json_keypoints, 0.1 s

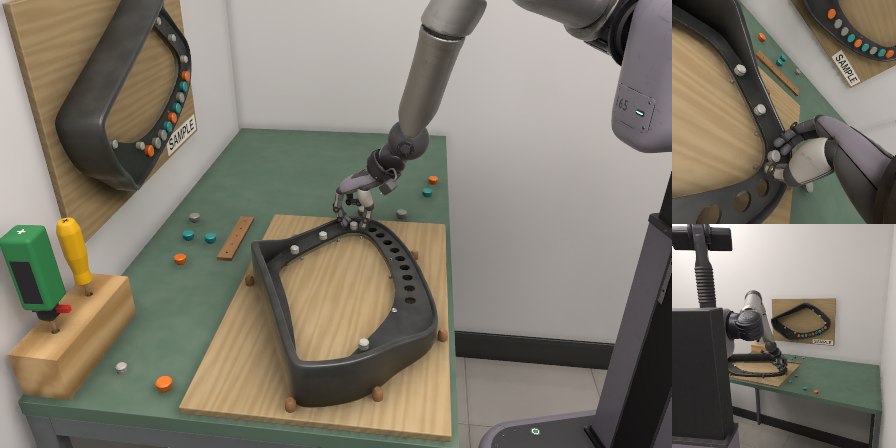R 491 -213 41, -1 0 -100, 82 -58 0, 21, tips 13 23 104, 20 56 105, 5 55 105, -8 34 55. Base. Camera 665 743 583, -13 -86 -49, -99 15 -1
{"arm": {"points": [492.2, -212.7, 160.8, 474.7, -201.2, 40.9, 508.0, -224.7, 40.7], "thumb": [12.5, 22.6, 104.3], "index": [19.7, 56.5, 105.1], "middle": [5.0, 55.4, 104.9], "ring": [-8.4, 33.9, 54.8]}, "base": [0.0, 0.0, 0.000]}

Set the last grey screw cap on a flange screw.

{"arm": {"points": [496.4, -223.9, 173.8, 479.2, -213.3, 53.8, 513.8, -235.3, 53.9], "thumb": [12.3, 22.5, 104.2], "index": [19.6, 56.0, 105.0], "middle": [5.0, 55.7, 105.4], "ring": [-8.4, 34.0, 55.3]}, "base": [0.2, 0.2, 0.000]}
